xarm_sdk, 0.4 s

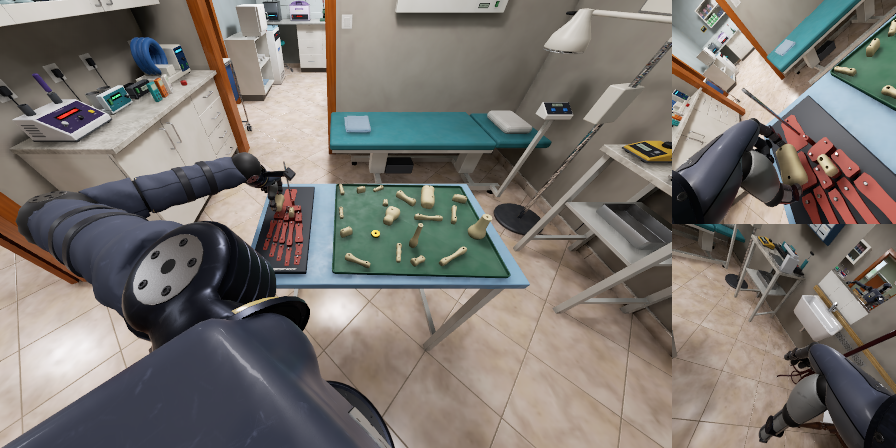R 383 -491 285, 0 0 -100, 99 -17 0, 96, tips 15 -12 123, 21 106 124, 4 106 125, -13 107 122, -28 104 102. L 311 633 84, 0 1 -100, -69 -73 -1, 39, tips 15 -9 124, 15 -83 126, 7 -43 67, -10 -40 60, -21 -39 55. Base. Head 51 48. Camera 100 62 591, 43 52 -74, 77 -63 0
right.set_servo_cartesian([383.3, -491.2, 285.2, 179.9, -0.2, 80.2])
right.set_gripper_position(850)
right.move_thumb(14.9, -12.0, 123.1)
right.move_index(21.1, 105.7, 124.2)
right.move_middle(3.9, 106.3, 125.3)
right.move_ring(-12.5, 106.7, 121.6)
right.move_little(-28.2, 104.4, 102.2)
left.set_servo_cartesian([310.9, 632.7, 84.1, -179.7, 0.1, -43.3])
left.set_gripper_position(348)
left.move_thumb(14.8, -8.9, 124.3)
left.move_index(15.3, -83.1, 125.6)
left.move_middle(6.5, -43.3, 67.3)
left.move_ring(-9.9, -39.6, 60.2)
left.move_little(-20.6, -38.9, 55.1)
base.move(0.0, 0.0, 0.0)
head.move(50.6, 47.6)

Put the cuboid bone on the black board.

right.set_servo_cartesian([383.6, -491.7, 284.7, 179.9, -0.3, 80.3])
left.set_servo_cartesian([310.8, 634.1, 67.0, -179.8, 0.1, -43.9])
left.set_gripper_position(217)
left.move_thumb(15.1, -17.6, 123.6)
left.move_index(15.4, -74.2, 124.7)
left.move_middle(6.5, -43.4, 67.2)
left.move_ring(-10.1, -39.8, 59.5)
left.move_little(-19.9, -38.8, 55.6)
base.move(-0.1, 0.0, 0.0)
head.move(50.5, 47.6)
